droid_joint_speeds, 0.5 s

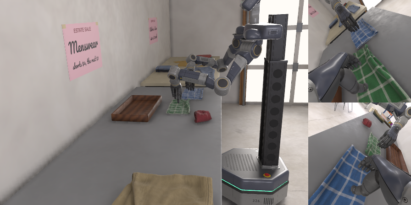R joints 51 49 -72 91 80 -84 -58, 441 -128 811, 0 1 -100, 2 100 1, 59, tips 15 10 124, 21 84 126, 4 84 126, -13 84 122, -28 87 109. L joints 38 53 -53 65 78 -93 -76, 526 184 812, 0 -2 -100, 2 100 -2, 59, tips 15 -10 124, 21 -84 126, 4 -84 125, -13 -84 122, -27 -87 109. Torso joints 514. Base. Camera 389 1973 1357, 16 -94 -30, -99 -15 -5

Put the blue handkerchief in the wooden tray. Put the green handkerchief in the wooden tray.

[0.02, -0.06, -0.03, -0.04, -0.04, 0.03, -0.06, 0.49, 0.000, 0.010, 0.000, 0.000, -0.005, 0.000, 0.000, -0.003, 0.000, 0.000, -0.005, 0.000, 0.000, -0.007, 0.000, -0.01, -0.04, -0.01, -0.04, -0.03, 0.04, -0.05, 0.49, 0.001, -0.013, 0.000, 0.000, 0.007, 0.000, 0.000, 0.002, 0.000, 0.000, 0.006, 0.000, 0.001, 0.008, 0.000, 0.000, 0.000, 0.000, 0.000]
